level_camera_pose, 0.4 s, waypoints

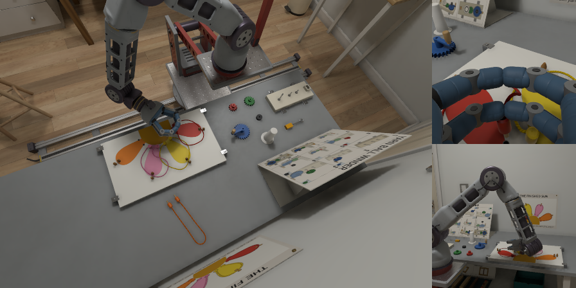R -88 703 309, 83 30 -47, -49 0 -87, 0, tips 18 -6 132, 18 5 132, -18 7 132, -18 -7 132. Base. Camera 790, 8 94 34, 100 -9 0
R478676327583530453451500413000t500500500i500500500m500500500r500500500 B500500500

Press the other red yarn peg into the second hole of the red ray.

R477677327583531453450500413000t500507495i500489493m500489494r500511494
